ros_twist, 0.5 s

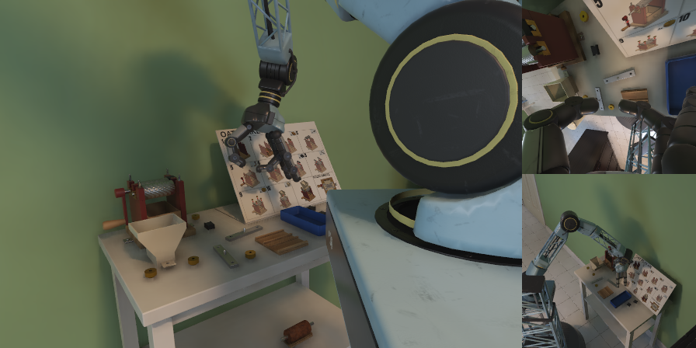R 327 -581 974, 29 22 -93, -89 -31 -35, 30, tips 0 -28 158, 30 125 157, 0 25 160, -30 123 158. Base. Camera 216 295 1155, 9 -97 -22, -100 -9 -4

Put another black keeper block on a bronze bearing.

twist: {linear: {x: -0.100, y: -0.177, z: -0.123}, angular: {x: 0.19, y: -0.16, z: -0.24}}
gripper: {position: 0.030}
thumb: {thumb_x: 0.000, thumb_y: 0.000, thumb_z: 0.000}
index: {index_x: 0.000, index_y: 0.000, index_z: 0.000}
middle: {middle_x: 0.000, middle_y: 0.000, middle_z: 0.000}
ring: {ring_x: 0.000, ring_y: 0.000, ring_z: 0.000}
cmd_vel: {linear: {x: 0.000, y: 0.000}, angular: {z: 0.000}}
